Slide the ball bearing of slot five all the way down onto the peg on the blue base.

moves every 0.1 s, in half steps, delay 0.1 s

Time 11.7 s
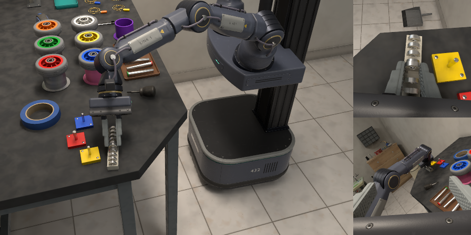C540 R487614603483507402411542518110e562587697 L458683437507571430400500490021e514632527

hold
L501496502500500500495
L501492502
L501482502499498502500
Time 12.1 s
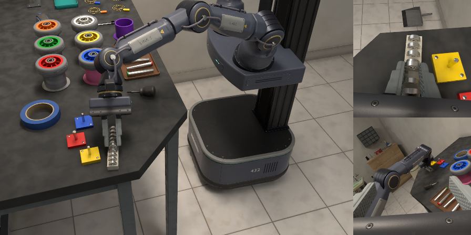C540 R486614603483507402411542518110e562587697 L458683437507571430400500490021e514632527

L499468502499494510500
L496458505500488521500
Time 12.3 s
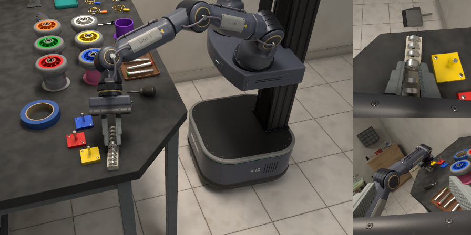C540 R486614603483507402411542518110e562587697 L458682437507571430401499490021e515631527

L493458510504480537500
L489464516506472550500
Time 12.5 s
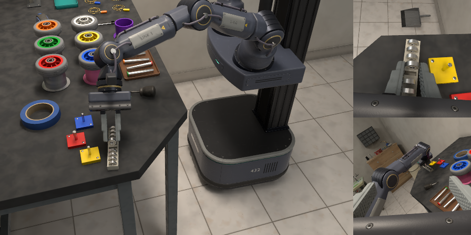C540 R486614603483507402411542518110e562587697 L457678437505571430401492486022e516629527

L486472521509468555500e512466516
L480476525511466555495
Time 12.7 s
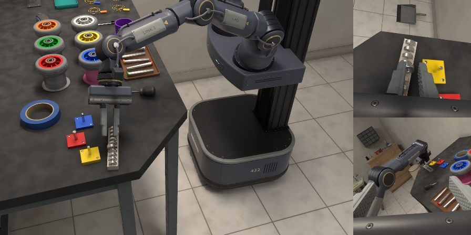C540 R486614603483507402411542518110e562587697 L457675438501572431404480479018e517625528

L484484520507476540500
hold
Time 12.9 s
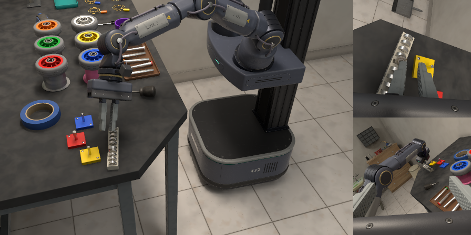C540 R486614603483507402411542518110e562587697 L454672441492575434417459463016e518622530

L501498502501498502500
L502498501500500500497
